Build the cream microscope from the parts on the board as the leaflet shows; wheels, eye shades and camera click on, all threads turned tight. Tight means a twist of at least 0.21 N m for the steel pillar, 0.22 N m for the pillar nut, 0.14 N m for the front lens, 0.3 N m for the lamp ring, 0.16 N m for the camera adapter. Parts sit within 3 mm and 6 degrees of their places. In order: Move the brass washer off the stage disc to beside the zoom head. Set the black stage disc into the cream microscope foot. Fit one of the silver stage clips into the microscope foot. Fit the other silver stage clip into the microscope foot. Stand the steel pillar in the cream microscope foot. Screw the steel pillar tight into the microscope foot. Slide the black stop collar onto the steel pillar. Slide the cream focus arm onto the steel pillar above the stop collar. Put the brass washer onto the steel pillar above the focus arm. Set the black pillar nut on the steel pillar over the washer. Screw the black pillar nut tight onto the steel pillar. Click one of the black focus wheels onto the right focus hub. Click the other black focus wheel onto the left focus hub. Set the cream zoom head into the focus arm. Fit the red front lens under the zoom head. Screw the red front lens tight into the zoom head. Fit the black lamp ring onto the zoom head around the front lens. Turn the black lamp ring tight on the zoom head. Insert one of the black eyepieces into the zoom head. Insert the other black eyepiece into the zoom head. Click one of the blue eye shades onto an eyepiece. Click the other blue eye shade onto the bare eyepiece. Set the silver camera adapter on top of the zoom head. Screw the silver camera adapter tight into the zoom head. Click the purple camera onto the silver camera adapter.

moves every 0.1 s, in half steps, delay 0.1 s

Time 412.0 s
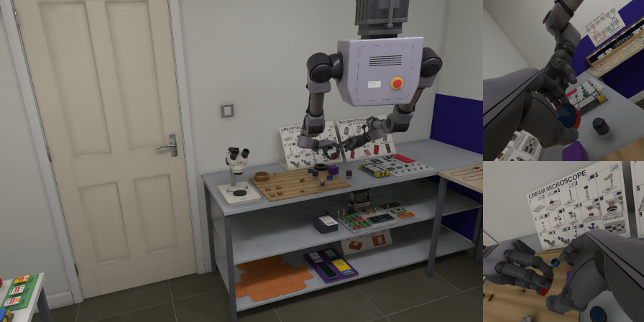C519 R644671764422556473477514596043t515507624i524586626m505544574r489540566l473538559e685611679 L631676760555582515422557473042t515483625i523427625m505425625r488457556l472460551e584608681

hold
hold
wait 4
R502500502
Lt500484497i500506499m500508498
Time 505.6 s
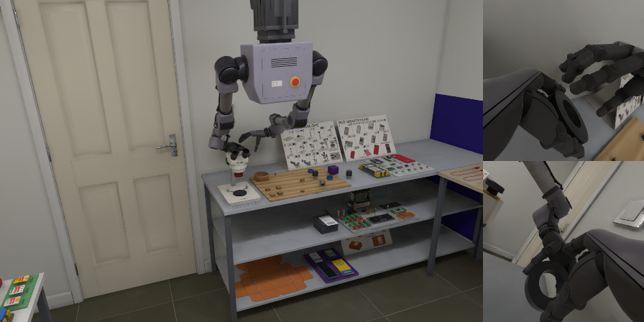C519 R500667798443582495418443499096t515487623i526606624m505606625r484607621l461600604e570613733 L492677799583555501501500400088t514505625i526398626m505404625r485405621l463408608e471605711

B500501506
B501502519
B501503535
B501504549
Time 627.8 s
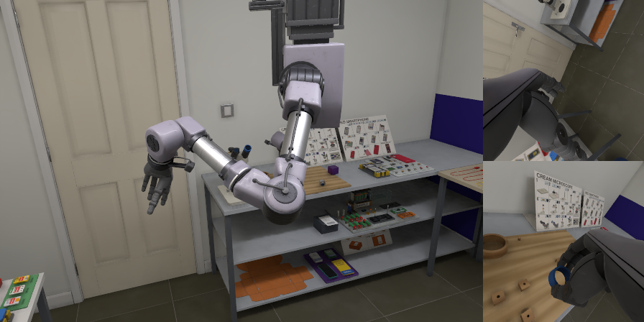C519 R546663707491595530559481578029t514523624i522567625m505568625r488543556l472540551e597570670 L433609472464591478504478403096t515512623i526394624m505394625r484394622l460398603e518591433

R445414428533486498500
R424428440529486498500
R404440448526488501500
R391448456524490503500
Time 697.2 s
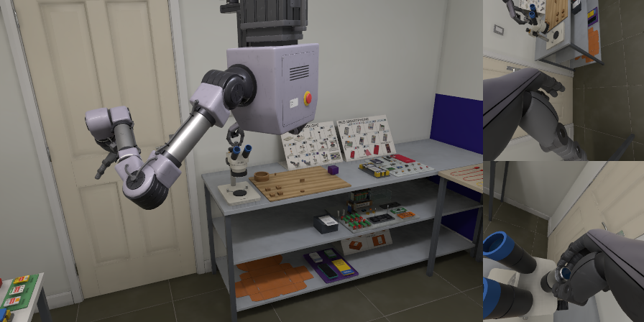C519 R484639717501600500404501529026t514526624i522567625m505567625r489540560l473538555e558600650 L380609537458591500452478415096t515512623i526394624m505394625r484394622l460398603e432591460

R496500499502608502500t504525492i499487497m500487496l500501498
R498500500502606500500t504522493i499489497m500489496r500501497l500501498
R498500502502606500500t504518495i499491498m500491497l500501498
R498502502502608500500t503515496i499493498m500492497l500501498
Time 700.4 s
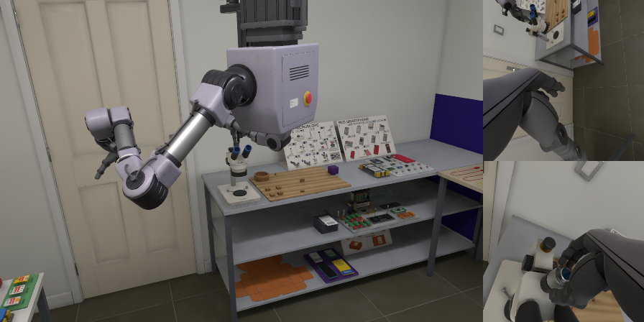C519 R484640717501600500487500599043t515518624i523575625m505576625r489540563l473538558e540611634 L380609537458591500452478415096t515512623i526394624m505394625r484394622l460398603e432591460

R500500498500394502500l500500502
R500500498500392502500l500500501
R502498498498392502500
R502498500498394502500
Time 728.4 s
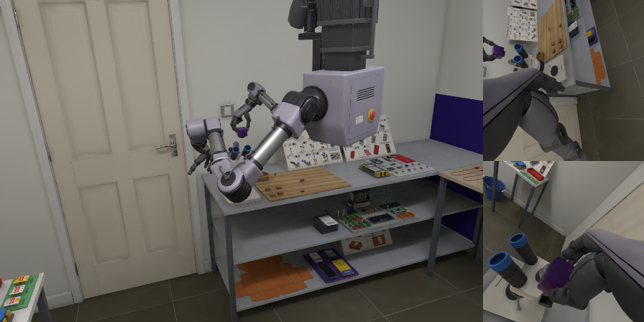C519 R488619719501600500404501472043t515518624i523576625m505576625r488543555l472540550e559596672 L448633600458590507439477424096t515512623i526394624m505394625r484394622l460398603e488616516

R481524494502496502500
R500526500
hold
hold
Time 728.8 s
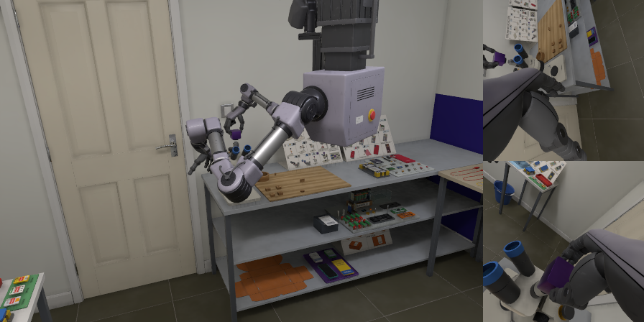C519 R484623717500600500405501468043t515518624i523576625m505576625r488543555l472540550e558596671 L449634600458591507439478424096t515512623i526394624m505394625r484394622l460398603e487616516

hold
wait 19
Rt506543484m500478493
hold
hold
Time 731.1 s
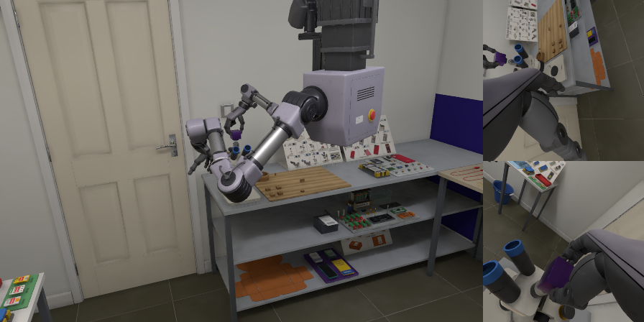C519 R484623717500600501405500468043t515518624i523576625m505576625r488543555l472540550e558597671 L448633600458591507439478424096t515512623i526394624m505394625r484394622l460398603e487616516

hold
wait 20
R500500498502500500500
R501504494508500502500
R502508492513500505500
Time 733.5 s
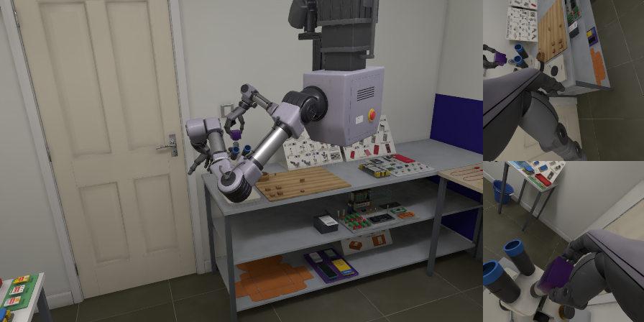C519 R484623717500600502405500468043t515518624i523576625m505576626r488543555l472540550e559598670 L448633600458591507439478424096t515512623i526394624m505394625r484394622l460398603e487616516

R502508492513500505500
R502508492511500504500
R501508496508500502500
R500506500
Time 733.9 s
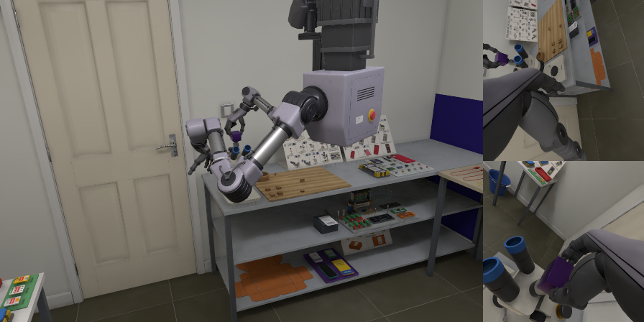C519 R484625715496599511405500468043t515518624i523576625m505576626r488543555l472540550e559604665 L448633600458591507439478424096t515512623i526394624m505394625r484394622l460398603e487616516

hold
R499500504496500499500
R497500505492500498500
R496502509488500498500
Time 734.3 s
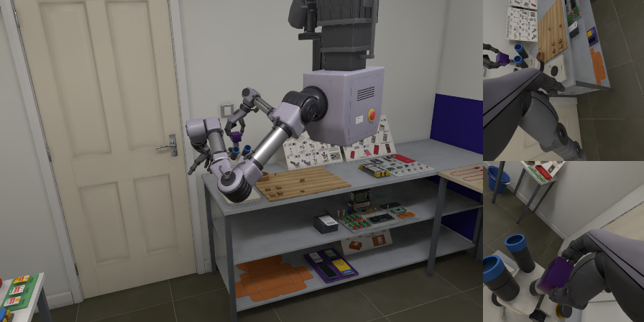C519 R484626716497599510405500468043t515518624i523576625m505576626r488543555l472540550e559602667 L448633600458591507439478424096t515512623i526394624m505394625r484394622l460398603e487616516

R498502510487500495500
R499504506489500496500
R500504502492500498500
R500506500
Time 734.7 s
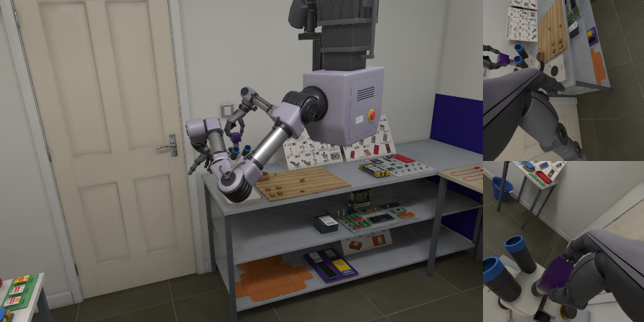C519 R484627717500600501405500468043t515518624i523576625m505576626r488543555l472540550e559598671 L448633600458591507439478424096t515512623i526394624m505394625r484394622l460398603e487616516

R500504500
hold
R500502500
Rt504543484
hold
R500504500
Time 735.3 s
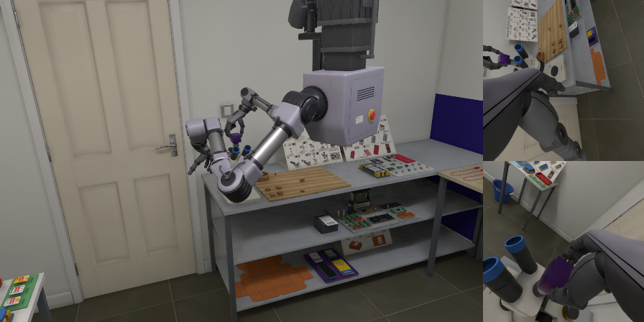C519 R484628717500600500405500468043t515518624i523576625m505576626r488543555l472540550e559598671 L448633600458591507439478424096t515512623i526394624m505394625r484394622l460398603e487616516

R500508500
R500514500
R500520500
R502524500
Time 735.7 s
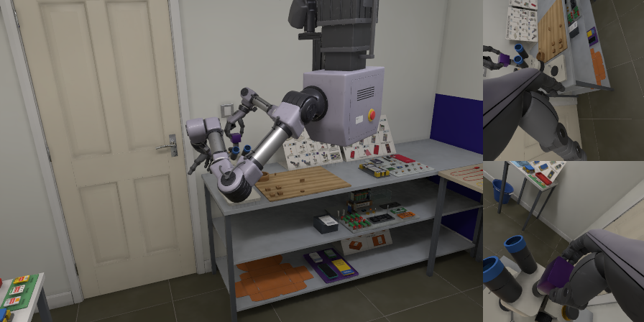C519 R484628717500600501405500468043t515517624i523576625m505576625r488543555l472540550e559598671 L448633601458591507439478424096t515512623i526394624m505394625r484394622l460398603e488616516

R502524498
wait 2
R502516500t503540487i498480495m500480493
R502512500t501519497i499491499m500491498
R502508500t500499500i500500501m500499500
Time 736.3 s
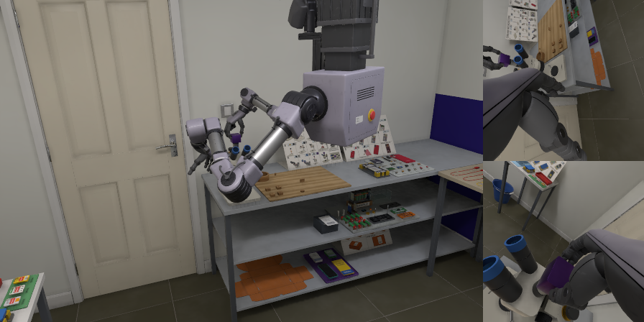C519 R483628717500600501405500468044t515517624i523575625m505575625r488543555l472540550e559598671 L448634600458591507439478424096t515512623i526394624m505394625r484394622l460398603e488616516

R502504500i500501500m500501500
hold
R502500500t500501500i500501499m500501500
R502488500t500499500i500501500m500501500
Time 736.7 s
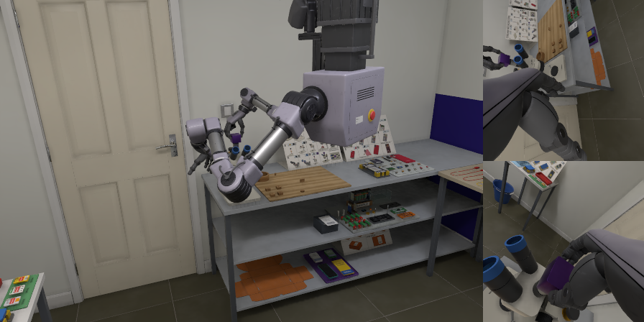C519 R484628717500600500405500468048t515514624i523578625m505577625r488543555l472540550e559598671 L448633600458591507439478424096t515512623i526394624m505394625r484394622l460398603e487616516

R502474500t500495500i500505500m500505500r500499502l500499501
R500458502t500492499i501509500m500509499r500498506l500499504
R500452500t500493500i501510500m500510500r500497506l501498507
R500456500t500497500i500505500m500505500r500498507l500498507
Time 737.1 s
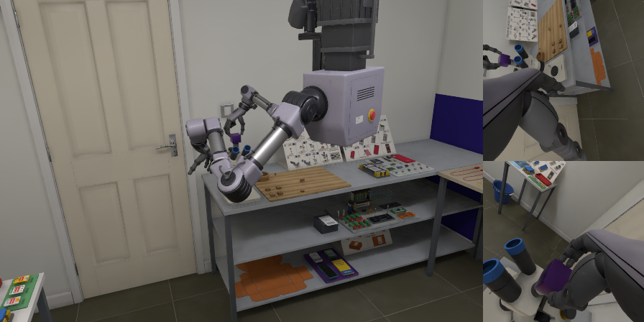C519 R484622717500600501405500468060t515509624i524584625m505584625r488542559l473539553e558596672 L448633600458591507439478424096t515512623i526394624m505394625r484394622l460398603e487616516

R498468500i500501500m500499500r500499505
R500482500t500501500i500497500
Rm500498500r500500502l500500501
hold
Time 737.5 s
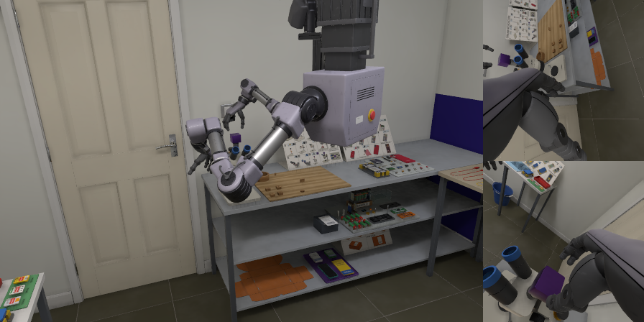C519 R484616717500600500405500468063t515508624i524586625m505586625r489540565l473537559e557594672 L448633600458591507439478424096t515512623i526394624m505394625r484394622l460398603e487616516

Rl500500501
hold
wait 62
R506496501491506504500t500498500i500502500m500502500
R511490504479512512500t500495500i501505500m500506500
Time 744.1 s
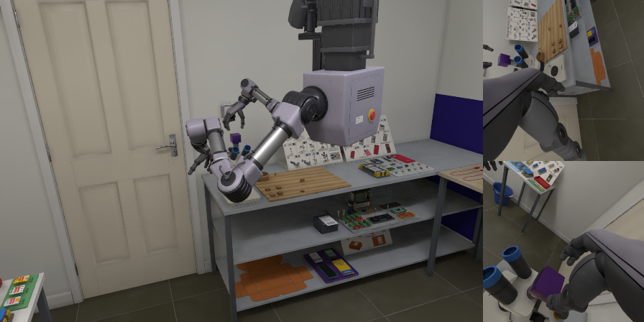C519 R484615717498600496404496471064t515507624i524586625m505586625r489540566l473537560e558594673 L448633600458591507439478424096t515512623i526394624m505394625r484394622l460398603e487616516

R521486508467522522500t500492500i501509500m500509500
R529482510456530528500t500490500i501510500m500511500
R535484509449532531500t500489500i501509500m500511500
R537486509449534532500t500491500i501508500m500508500
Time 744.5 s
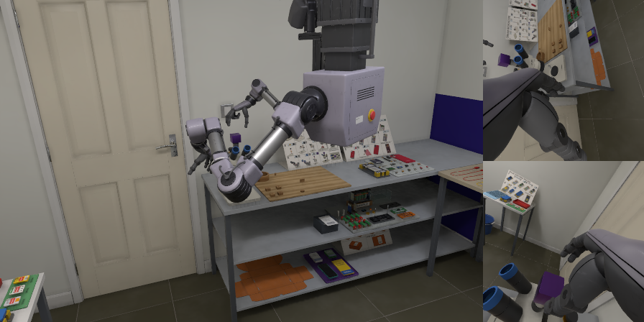C519 R489612718477593471404475493086t515497624i525597625m505598626r489540566l473537560e569605678 L448633600458591507439478424096t515512623i526394624m505394625r484394622l460398603e487616516

R535490509449534532500
R535494507449534532500
R535500507449534532500
R536508505448532534500
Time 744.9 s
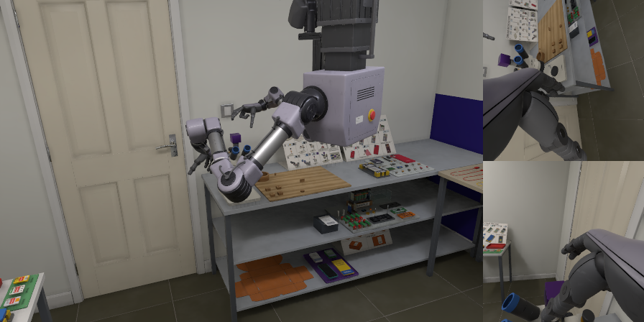C519 R495609719447569450415457531096t515491624i526602625m505602625r489540566l473537560e588621679 L448633600458591507439478424096t515512623i526394624m505394625r484394622l460398603e487616516

R534520505450532535500
R534536505448532534500
R532556502448532536500
R533578500450532537500
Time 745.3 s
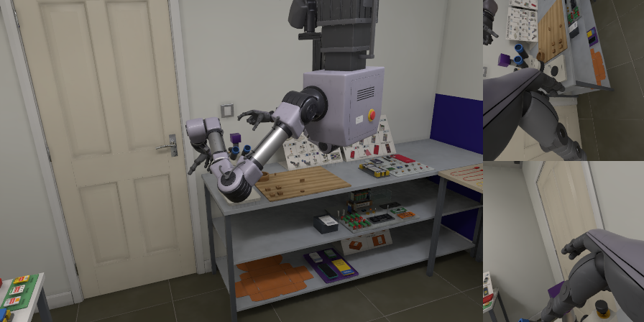C519 R502615720422532446437457565096t515491624i526602625m505602625r489540566l473537560e605634671 L448633600458591507439478424096t515512623i526394624m505394625r484394622l460398603e487616516

R531604500453530531500
R524626501460526525500
R518636500468524518500
R515636497471520513500
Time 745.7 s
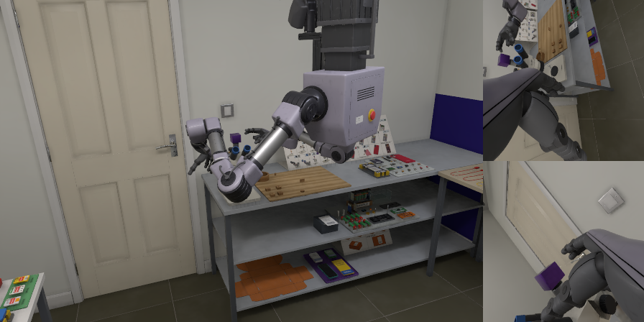C519 R507639720409501459460470587096t515491624i526602625m505602625r489540566l473537560e616641660 L448633600458591507439478424096t515512623i526394624m505394625r484394622l460398603e487616516

R504618493476516509500
R489594492482512509500
R473552491491506504500
R467516489496502501500
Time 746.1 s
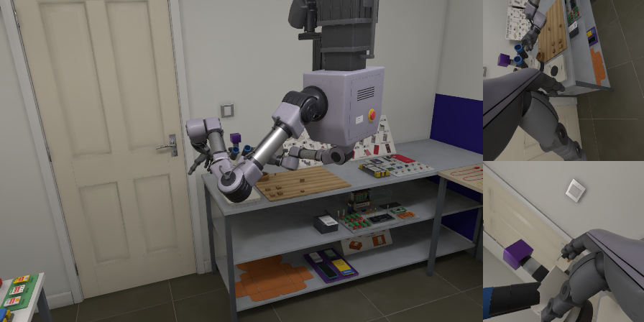C519 R505659719406490468470481593096t515491624i526602625m505602625r489540566l473537560e611640660 L448633600458591507439477424096t515512623i526394624m505394625r484394622l460398603e487616516

R477500493
hold
R500498500
hold
